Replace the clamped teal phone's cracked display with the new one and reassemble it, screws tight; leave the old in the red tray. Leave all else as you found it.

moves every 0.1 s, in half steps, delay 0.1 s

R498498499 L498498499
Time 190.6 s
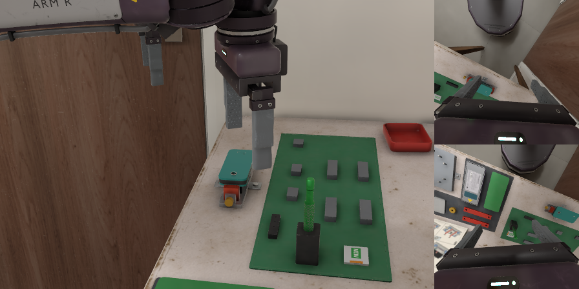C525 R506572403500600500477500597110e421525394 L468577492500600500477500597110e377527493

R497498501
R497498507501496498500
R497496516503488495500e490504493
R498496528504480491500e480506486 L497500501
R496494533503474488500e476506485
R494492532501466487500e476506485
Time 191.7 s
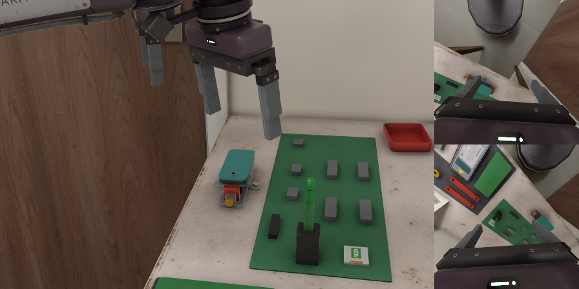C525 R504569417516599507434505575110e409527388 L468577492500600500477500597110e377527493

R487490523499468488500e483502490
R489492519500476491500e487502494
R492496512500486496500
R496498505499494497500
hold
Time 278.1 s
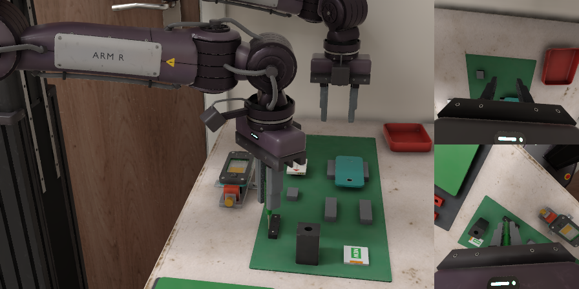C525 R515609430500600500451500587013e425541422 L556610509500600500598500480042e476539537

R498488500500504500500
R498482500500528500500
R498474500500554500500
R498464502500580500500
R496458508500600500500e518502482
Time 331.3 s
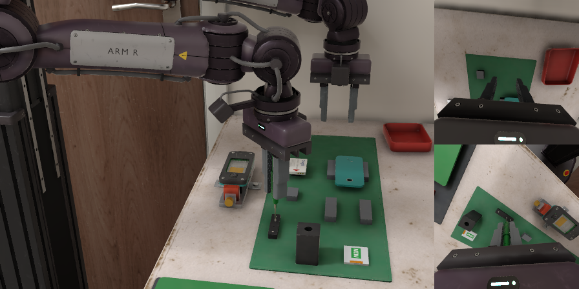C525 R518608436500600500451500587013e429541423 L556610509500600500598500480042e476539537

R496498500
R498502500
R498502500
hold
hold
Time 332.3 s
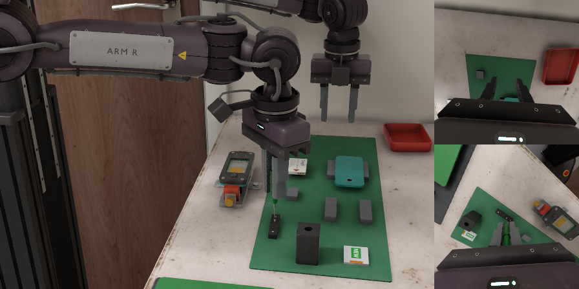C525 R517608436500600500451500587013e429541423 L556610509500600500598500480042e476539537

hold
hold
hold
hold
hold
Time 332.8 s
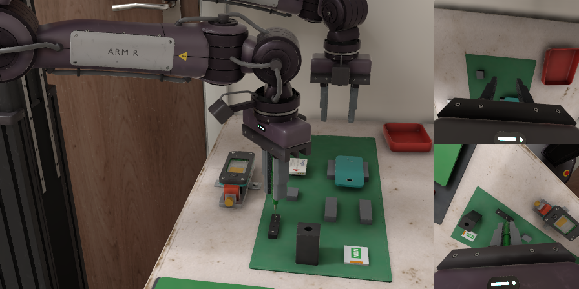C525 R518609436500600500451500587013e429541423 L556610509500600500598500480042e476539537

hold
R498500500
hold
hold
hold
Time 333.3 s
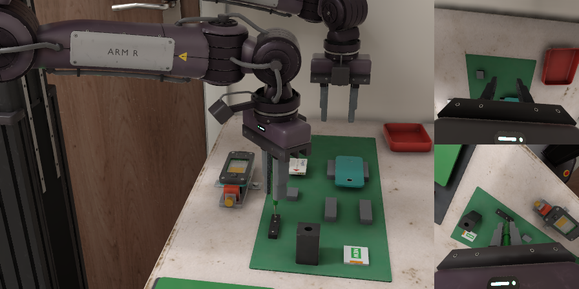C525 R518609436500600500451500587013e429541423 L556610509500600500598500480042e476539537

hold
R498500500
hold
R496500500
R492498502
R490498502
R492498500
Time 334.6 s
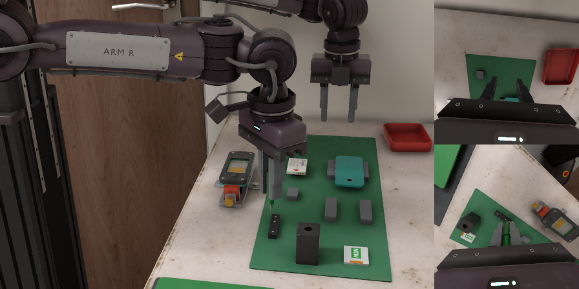C525 R516609437500600500451500587013e428541423 L556610509500600500598500480042e476539537

R498474500500528500500
R498462504500556500500
R492460520500580500500e522504484
R486466540500598502500e532504480
R480478564500606502500e534502486
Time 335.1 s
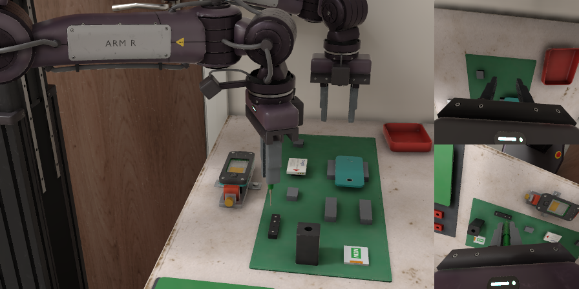C525 R515600440500600500498500600013e431541419 L556610509500600500598500480042e476539537

R476492578500606500500e536500500
R472500584500608500500e540500512
R474498584500608500500e538500520
R476498582500608500500e528498524
R476498576500608500500e516498526
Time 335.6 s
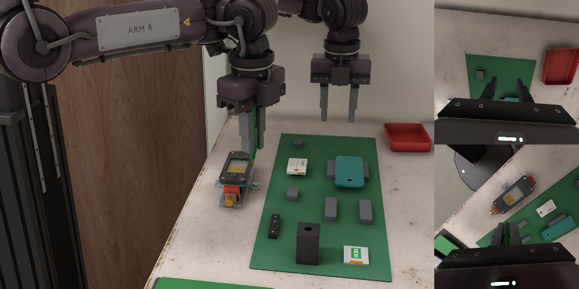C525 R509599462500600499584500554013e440541421 L556610509500600500598500480042e476539537

R476498568502608500500e510500526
R480498560502608500500e510500528
R482498552502608500500e508498526
R486498544500608500500e504498524
R488502534500608500500e500498524
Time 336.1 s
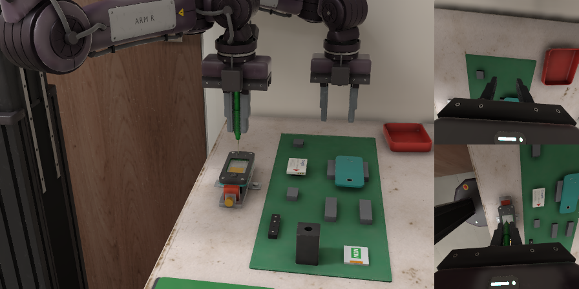C525 R504599479500600500590500456013e443541428 L556610509500600500598500480042e476539537

R490504526500606498500e496498524
R492506514500590498500e494498522
R496508504500568500500e492498520
R498508500500540500500e492500512
R498504498e492502506
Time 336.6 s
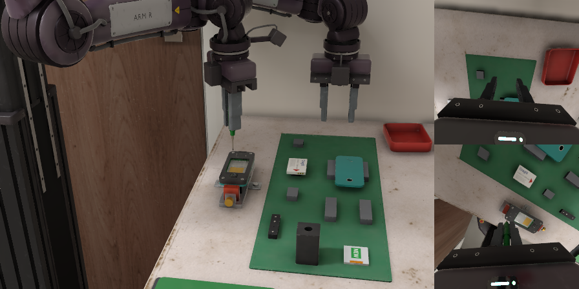C525 R503601484500600500530500405013e441540433 L556610509500600500598500480042e476539537

R498502498e496502502
hold
hold
hold
hold
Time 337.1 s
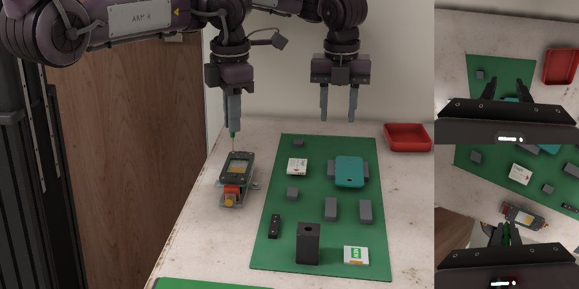C525 R503601484500600500527500404013e441540432 L556610509500600500598500480042e476539537

R498496498
R498492498
R498496498
R496504498
R496504498
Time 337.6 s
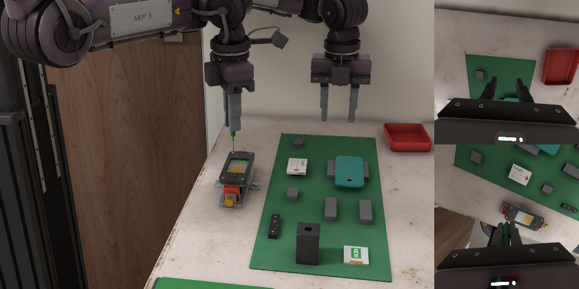C525 R503601484500600500527500404013e441540432 L556610509500600500598500480042e476539537

hold
R498500498
hold
R498502498500492500500
R496504498500450500500
R496508496500406500500
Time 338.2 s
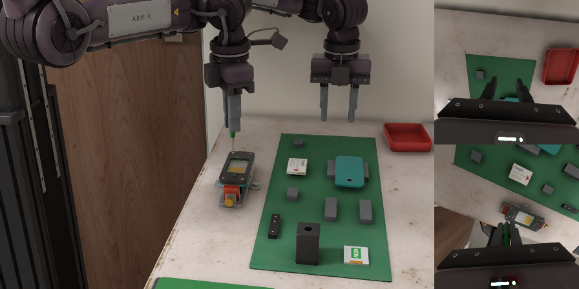C525 R503601484500600500535500406013e441541431 L556610509500600500598500480042e476539537

R496508496500386500500
R496508496500382500500
R496510496500380502500
R496510496498380502500
R496510496500380500500
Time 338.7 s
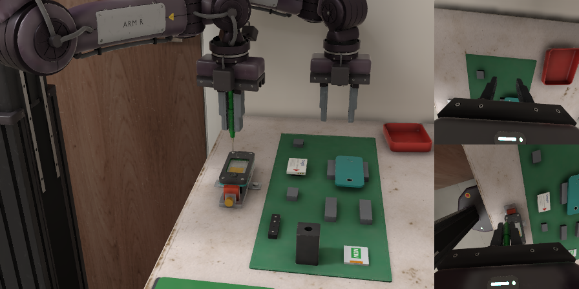C525 R503601484500600500599500486013e438541426 L556610509500600500598500480042e476539537

R496508496500380500500
R496506496500382500500
R496504498500380500500
R498504498498380500500
R498504498498380500500
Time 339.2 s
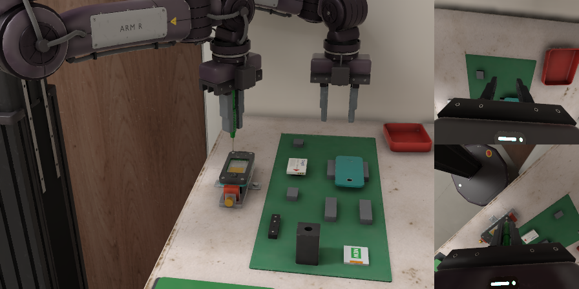C525 R503601484500600500555500583013e436541423 L556610509500600500598500480042e476539537

R496504498500380500500
R496504498500380500500
R498504498500380500500
R498504498500382500500
R498504498500380500500
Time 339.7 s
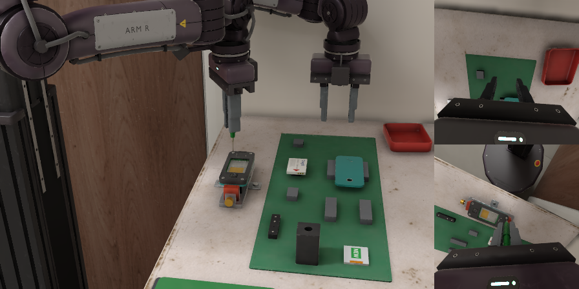C525 R503601484500600500449500586013e437541423 L556610509500600500598500480042e476539537

R498504498500380500500
R498504498500382500500
R498504498500380500500e532498510
R496504498500380500500
R498504498500380500500
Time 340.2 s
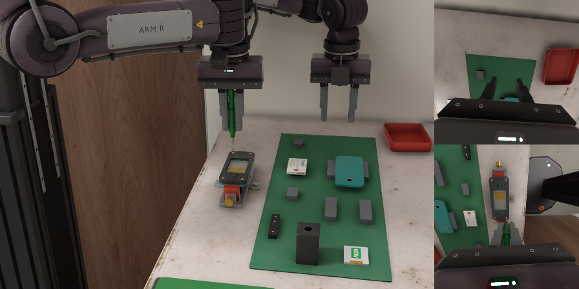C525 R503601484500600500400500491013e443541426 L556610509500600500598500480042e476539537

R496504498500380500500e530496502
R496504498500380500500e516498500
R496504498500380500500e506500496
R496504498500382500500e504500498
R496504498500380500500e504500496
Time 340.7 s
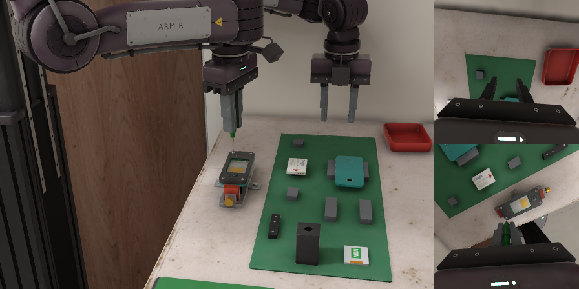C525 R503601484500600500465500406013e446540427 L556610509500600500598500480042e476539537

R496504498500380500500e504500498
R496504498500380500500e504498498
R496504498500380502500e502500500
R496504498500382502500e504498500
R496504498500392500500e506500500
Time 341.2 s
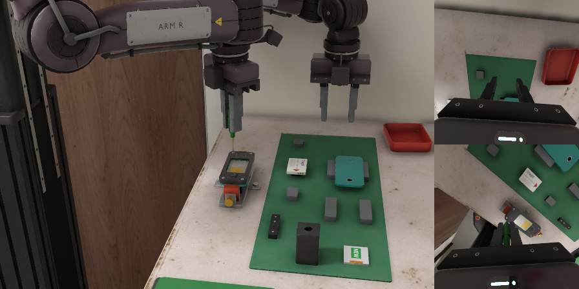C525 R503601484500600500569500428013e446540427 L556610509500600500598500480042e476539537

R498500498500446500500
R498496498500512502500
R498494498500568500500
R498496500500602500500
R498498500500616500500
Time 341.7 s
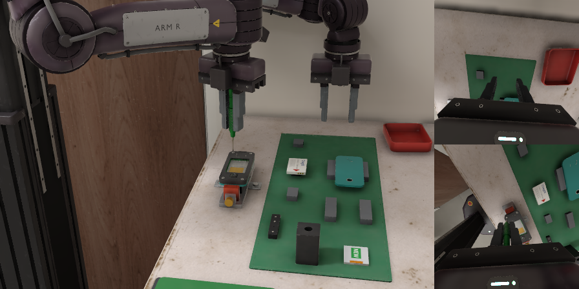C525 R503601484500600500570500429013e442541428 L556610509500600500598500480042e475539537

R498498498500618498500
R498498498500618498500
R498500498500616500500
R498500500500616500500
R498498500500616498500
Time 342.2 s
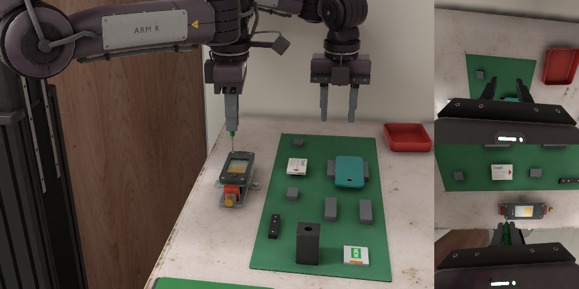C525 R503601484499600500466500406013e437541425 L556610509500600500598500480042e476539537

R498498498500618498500
R498500498500618500500
R498500500500618500500
R498498500500616500500
R498498498500616500500
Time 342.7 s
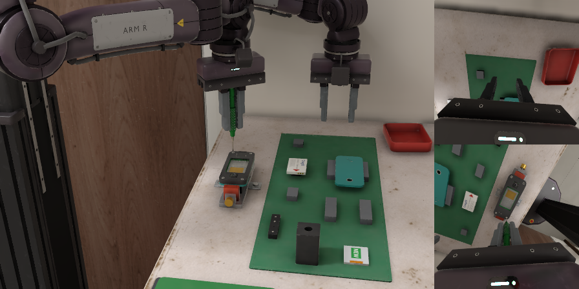C525 R503601484500600500400500490013e436542423 L556610509500600500598500480042e476539537

R498500498500618500500
R498500498500618500500
R498498500500616500500
R498498498500616500500e516498516
R500498498500618500500
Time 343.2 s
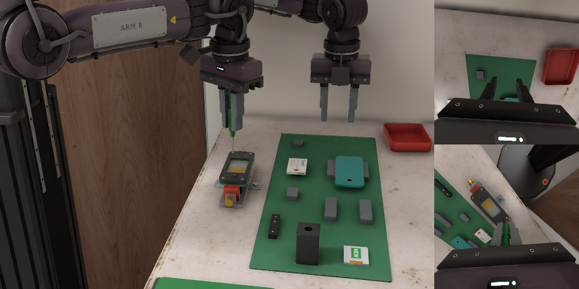C525 R503601484500600500448500585013e437541424 L556610509500600500598500480042e476539537

R498498500498618500500
R498500498498618500500
R498498498500618500500
R498498498500616500500
R498498500500616500500
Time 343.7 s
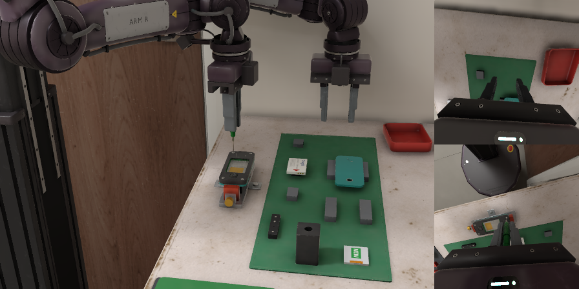C525 R503601484500600500555500583013e442541430 L556610509500600500598500480042e476539537

R498498498500618500500e502498512
R498500498500618500500e498500500
R496500498500618500500e496500500
R496498498500618498500e498500504
R498498498500618498500e498500502
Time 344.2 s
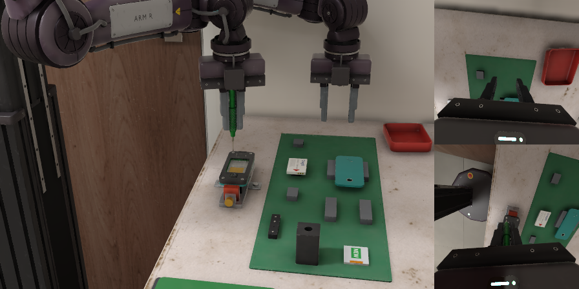C525 R503601484499600500599501487013e442540432 L556610509500600500598500480042e476539537

R498498500500618500500e498500502
R498498500500614500500e500500500
R498502498500600500500
R496504498500580500500e496500512
R496502500500546500500
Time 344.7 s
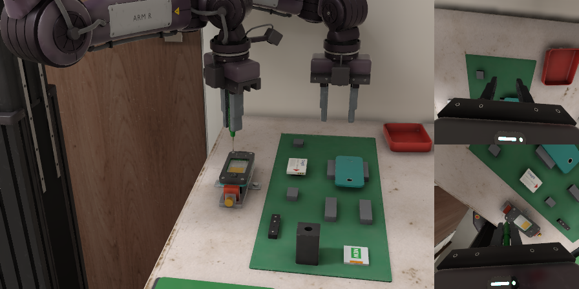C525 R503601484500600500540500408013e441540433 L556610509500600500598500480042e476539537

hold
R498500496500502500500
hold
hold
R500496498
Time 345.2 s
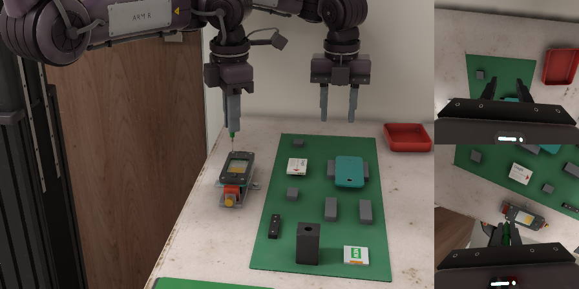C525 R502601484500600500527500404013e441540433 L556610509500600500598500480042e476539537

R500492498
R498498498
R496504500
R496504500
hold
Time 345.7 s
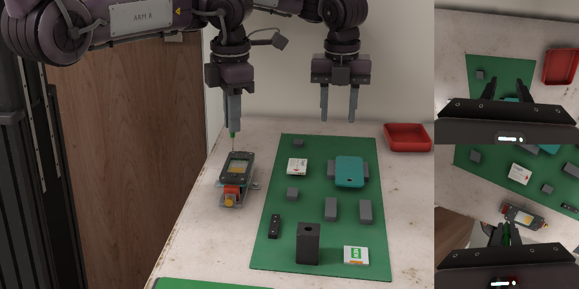C525 R503601484500600500528500404013e441540433 L556610509500600500598500480042e476539537

hold
R498502498500450500500
R498502498500400500500
R498502496500384500500
R498502496500382500500
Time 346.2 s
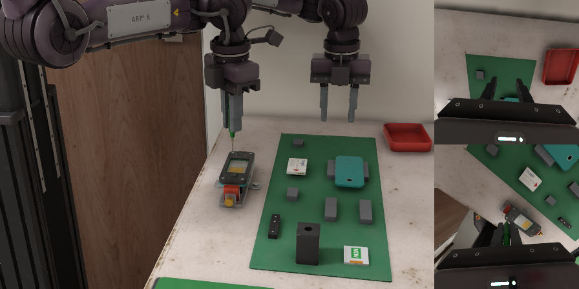C525 R503601484500600500569500427013e440541429 L556610509500600500598500480042e476539537

R498504496500380500500
R496504498500380500500
R496504496500380500500
R498504496500380500500
R498504496500380500500
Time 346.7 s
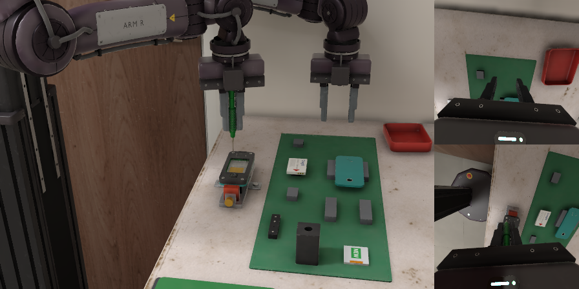C525 R503601484500600500595500530013e437541424 L556610509500600500598500480042e476539537

R496504496500380500500
R496504498500380500500
R498504498500382500500
R498504496500382500500
R498504498500380500500
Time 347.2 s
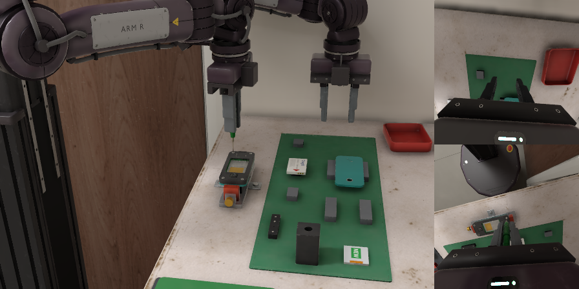C525 R503601484500600500514500599013e436541423 L556610509500600500598500480042e476539537

R498504498498380500500
R498504498500380500500
R498504496500380500500
R496504498500380498500
R496504498500380498500e526500508
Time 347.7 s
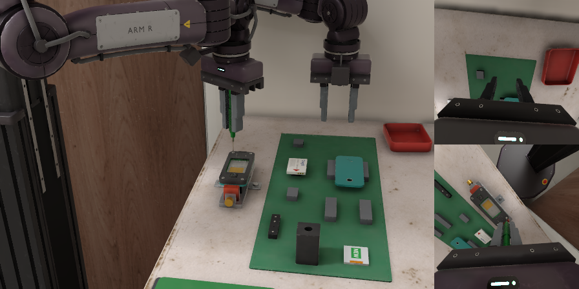C525 R503601484500600500417500555013e438541424 L556610509500600500598500480042e476539537

R498504498500380500500
R498504498500380502500
R498504498500380500500
R498504498500380500500
R496504498500380500500e520496496
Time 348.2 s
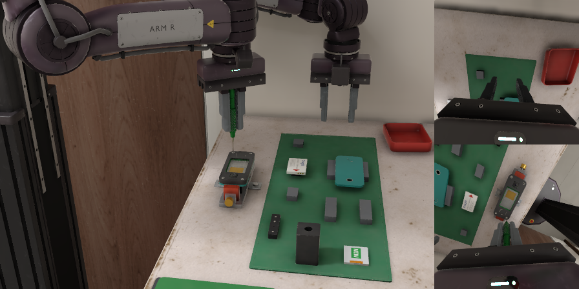C525 R503601484500600500414500449013e446541428 L556610509500600500598500480042e476539537

R496504496500380500500e508498492
R496504496500380500500e504500492
R498504496500380500500e502502496
R498504496500382500500e504500496
R496504496500380500500e504500496
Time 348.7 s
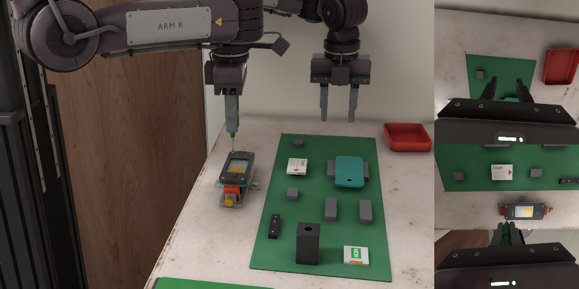C525 R503601484500600500509500400013e446540428 L556610509500600500598500480042e476539537

R496504498500380500500e506500494
R498504496500380500500e506500498
R498504496500390500500e506500498
R498500498500448500500
R498496498500514500500
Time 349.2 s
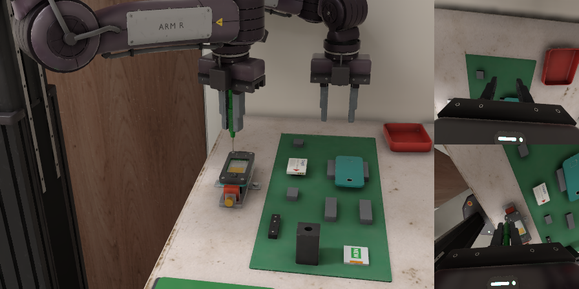C525 R503601484500600500590500456013e446540428 L556610509500600500598500480042e476539537

R498494498500568500500
R498496500500602500500
R498498500500614500500
R498498498500616498500
R498498498500618498500
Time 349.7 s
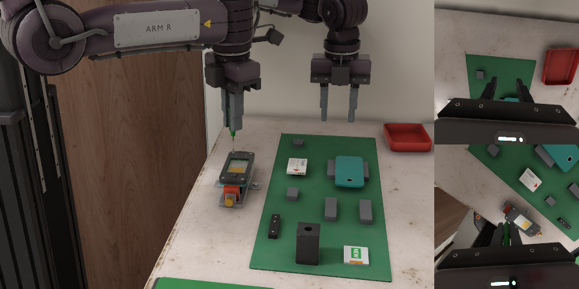C525 R503601484499600500532500405013e440541426 L556610509500600500598500480042e475539537

R498500498500618500500
R498500500500618500500
R498498500500616500500
R498498498500616498500
R498500498498618500500
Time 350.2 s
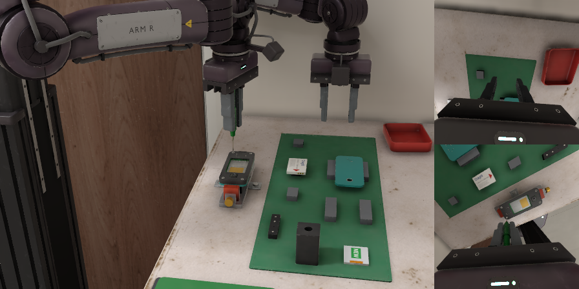C525 R503601484500600500429500430013e436541423 L556610509500600500598500480042e476539537

R498500498500618500500
R498498500500616500500
R498498500500616500500
R498498498500618500500
R498500498500618500500
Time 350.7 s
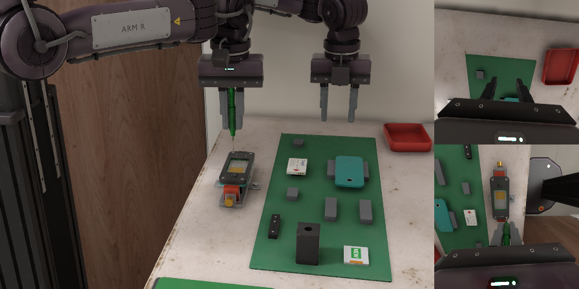C525 R503601484500600500406500534013e436541423 L556610509500600500598500480042e476539537

R498500498498616500500
R498498498498616500500
R498498498500618500500
R498498500500618498500
R498498500500618498500e518498526
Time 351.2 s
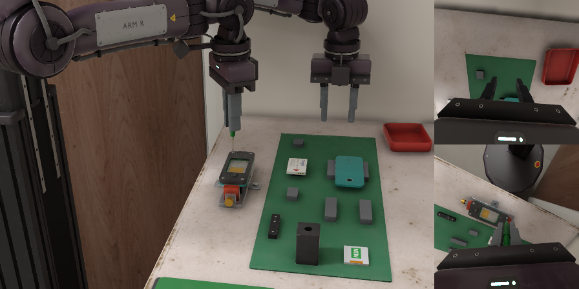C525 R503601484500600500491500600013e438541425 L556610509500600500598500480042e476539537

R498500498500618500500
R498498500500618500500
R500498498500616500500
R498498498500616500500e506498512
R496500498500618500500e502500502
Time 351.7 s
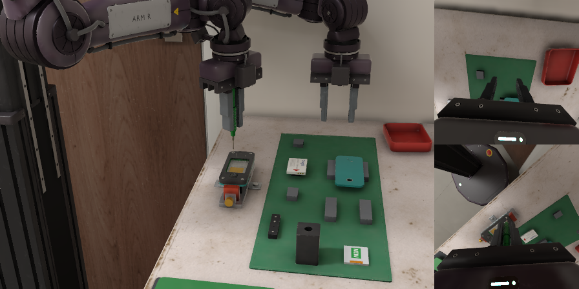C525 R503601484500600500586500552013e442540432 L556610509500600500598500480042e476539537

R498498498500618500500e500500500
R498498498500618500500e498498502
R498498498500618500500e498500502
R496500500500618500500e498502502
R498500500500614500500e500500502
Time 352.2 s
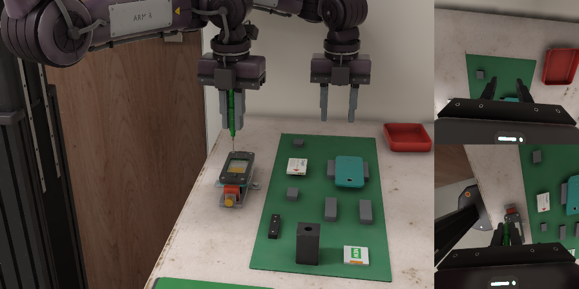C525 R503601484500600500583500445013e442540432 L556610509500600500598500480042e476539537

R498500498500600498500e498500506
R498502498500580498500
R496502498500546500500
hold
hold
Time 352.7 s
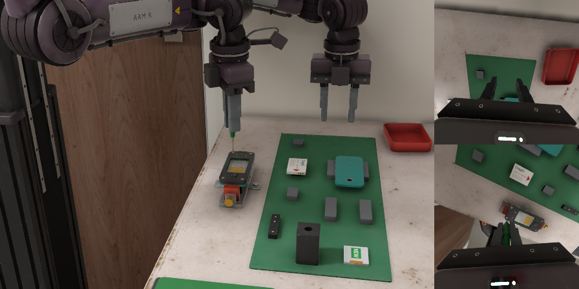C525 R503601484500600500528500404013e441540434 L556610509500600500598500480042e476539537

hold
R498502498500450500500
R498502498500400500500
R498502498500382500500
R498502498500380500500
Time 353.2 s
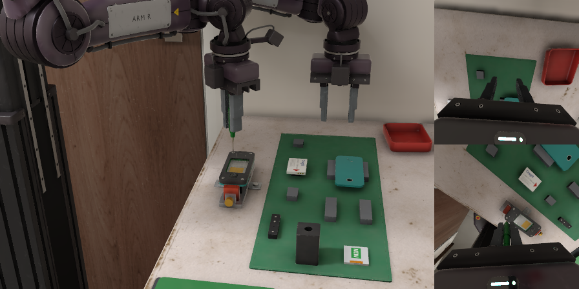C525 R503601484500600500569500427013e440541430 L556610509500600500598500480042e476539537

R496502496500380500500
R496504496502380500500
R496504498500382500500
R496504498500382500500
R498504498500380500500
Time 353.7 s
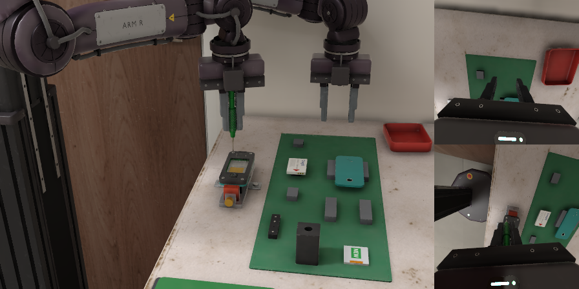C525 R503601484500600500595500530013e437541424 L556610509500600500598500480042e476539537

R498504498500380500500
R498504498498380500500
R498504498500380500500
R498504496500380500500
R496504498500382500500
